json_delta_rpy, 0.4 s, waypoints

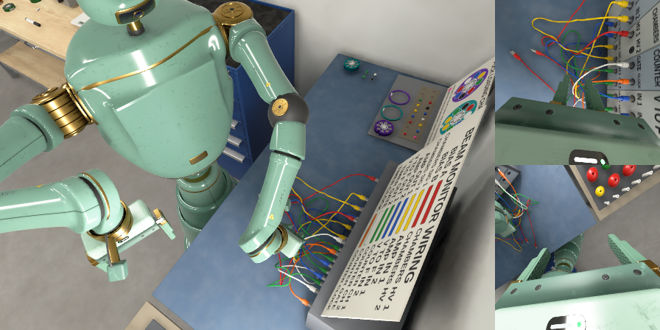R 419 -224 405, 0 0 -100, 0 -100 0, 110. L 481 102 149, -13 57 -81, 97 24 2, 28. Base. Camera 749 -115 993, -52 23 -82, 55 83 -11

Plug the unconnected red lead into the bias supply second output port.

{"right": {"position": {"x": 0.0, "y": 0.2, "z": 0.0}}, "left": {"position": {"x": -39.2, "y": 21.1, "z": -23.4}, "rotation": {"roll": -3.1, "pitch": -0.6, "yaw": 26.0}}}
